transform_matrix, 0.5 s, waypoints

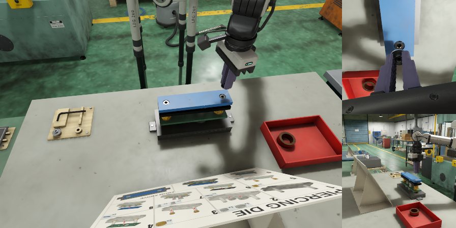R 761 116 183, -1 0 -100, -98 -19 1, 11. Base. Camera 1155 -94 568, -62 8 -78, 13 99 -1
matrix: 0.188 -0.982 -0.006 0.761 -0.982 -0.189 0.000 0.116 -0.002 0.006 -1.000 0.183; gripper: 0.011
base: 0.000 0.000 0.000

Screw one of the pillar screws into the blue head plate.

matrix: 0.180 -0.984 -0.001 0.760 -0.984 -0.180 0.007 0.116 -0.007 -0.001 -1.000 0.149; gripper: 0.008
